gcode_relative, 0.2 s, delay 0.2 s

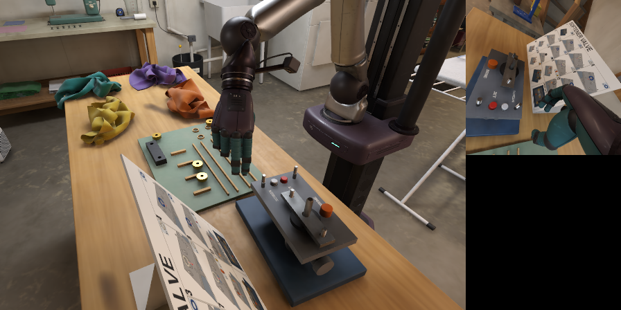R 567 199 149, 2 2 -100, 52 85 3, 42, tips 15 18 124, 23 76 126, 6 75 125, -10 40 67, -22 39 60. Base. Camera 793 585 492, -38 -71 -59, -89 46 1

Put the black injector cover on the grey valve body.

G91 G1 X16.2 Y-44.3 Z-12.5 A-0.4 B0.1 C-7.6 S34.6
M100 (thumb) 0.0 1.3 0.0
M100 (index) 0.0 -0.8 0.0
M100 (middle) 0.0 -1.4 0.0
M100 (ring) 0.0 0.9 -1.0
M100 (little) 0.8 0.0 0.0
